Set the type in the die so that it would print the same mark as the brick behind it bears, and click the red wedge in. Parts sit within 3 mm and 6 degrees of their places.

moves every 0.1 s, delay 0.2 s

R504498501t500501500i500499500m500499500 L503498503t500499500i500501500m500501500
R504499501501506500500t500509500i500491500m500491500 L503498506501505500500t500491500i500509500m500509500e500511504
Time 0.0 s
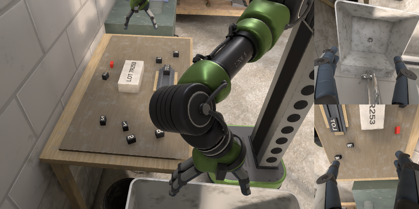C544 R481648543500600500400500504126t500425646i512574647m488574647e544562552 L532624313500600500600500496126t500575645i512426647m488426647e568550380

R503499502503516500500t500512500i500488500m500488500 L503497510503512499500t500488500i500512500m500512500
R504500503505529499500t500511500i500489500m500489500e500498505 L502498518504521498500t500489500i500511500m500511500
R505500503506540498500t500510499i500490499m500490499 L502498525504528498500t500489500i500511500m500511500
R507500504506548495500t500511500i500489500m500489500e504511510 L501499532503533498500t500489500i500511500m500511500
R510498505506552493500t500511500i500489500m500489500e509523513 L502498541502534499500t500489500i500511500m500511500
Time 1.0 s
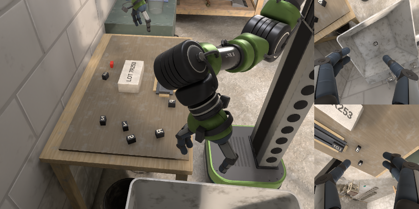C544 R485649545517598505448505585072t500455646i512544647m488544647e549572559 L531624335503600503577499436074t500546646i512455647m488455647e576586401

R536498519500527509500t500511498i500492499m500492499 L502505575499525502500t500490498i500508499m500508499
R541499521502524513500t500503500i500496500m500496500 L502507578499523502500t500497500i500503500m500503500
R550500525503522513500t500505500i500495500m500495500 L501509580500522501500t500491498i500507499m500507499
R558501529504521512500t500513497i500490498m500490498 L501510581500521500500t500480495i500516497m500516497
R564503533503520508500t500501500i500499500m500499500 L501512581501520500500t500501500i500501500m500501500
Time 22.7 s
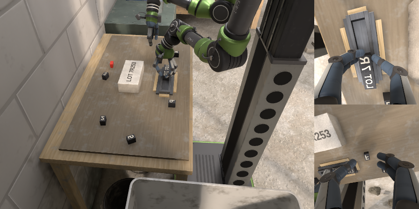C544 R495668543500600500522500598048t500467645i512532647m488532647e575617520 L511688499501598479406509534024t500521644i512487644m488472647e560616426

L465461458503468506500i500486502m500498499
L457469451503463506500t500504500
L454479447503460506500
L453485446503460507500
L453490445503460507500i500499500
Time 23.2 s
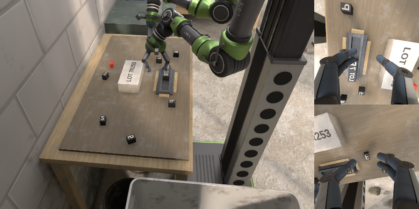C544 R495668543500600500522500598048t500467645i512532647m488532647e575617520 L499673485502599484400501497047t500532645i512470646m488468646e561616421

L452493445503460506500
L452496444504460505500
L451498444504460505500
L451502444503461504500
L450505444503463504500
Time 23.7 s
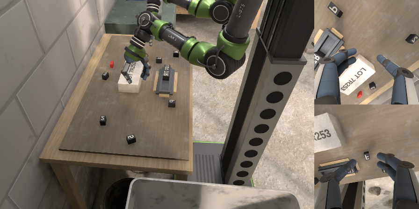C544 R495668543500600500522500598048t500467645i512532647m488532647e575617520 L479669462502600491419496441048t500533645i512469646m488468646e557616420

L451509444503465503500
L452513444504467503500
L455519448504471502500
L461525454503476502500
L473529468502484501500
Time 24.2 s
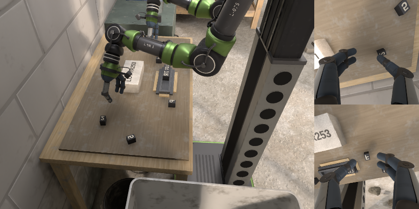C544 R495668543500600500522500598048t500467645i512532647m488532647e575617520 L458672438501600497461498408048t500533645i512469646m488468646e545614421

L485528481501491501500
L495521493
L500512498
L501504500
L501501500500500500500
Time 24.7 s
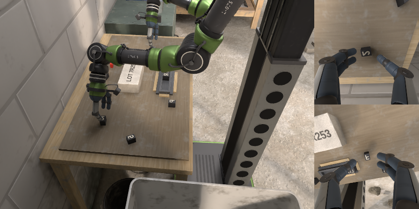C544 R495668543500600500522500598048t500467645i512532647m488532647e575617519 L448684427500600500479500402048t500533645i512469646m488468646e534611421

hold
hold
hold
L500507499
L500514499500502500500t500496500i500504500m500504500
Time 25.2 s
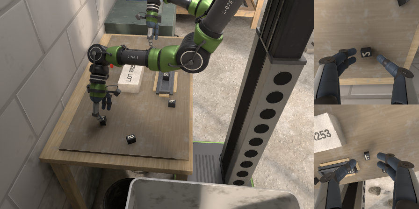C544 R495668543500600500522500598048t500467645i512532647m488532647e575617519 L448684427500600500479500402048t500533645i512469646m488468646e533610421

L500521499t500495500
L500522499t500492500i500508500m500508500
L500518499t500498500i500500501m500501500
L500511499t500496499i500503500m500503500
L501505500t500497500i500503500m500503500
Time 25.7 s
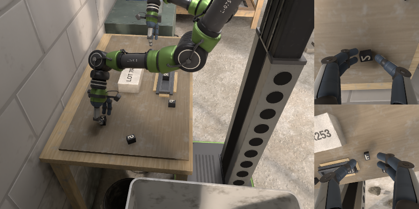C544 R495668543500600500522500598048t500467645i512532647m488532647e575617519 L448691427501600500478500403036t500527645i512474646m488473646e531610421

Lt500496500i500505500m500504500
Lt500497500i500505500m500504500
Lt500496500i500505500m500504500
Lt500496500i500505500m500504500
Lt500501500i500505500m500499500
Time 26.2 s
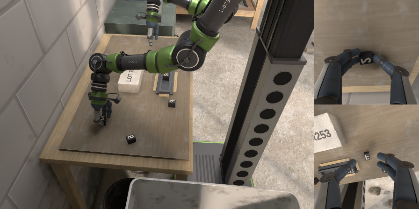C544 R495668543500600500522500598048t500467645i512532647m488532647e575617519 L448694427500600500478500403029t500523645i512478647m488477646e530609422

Lt500499500i500501500m500501500
Lt500494499i500503499m500505499
Lt500489497i500505498m500509498
Lt500489496i500507497m500510497
Lt500489496i500506498m500512497
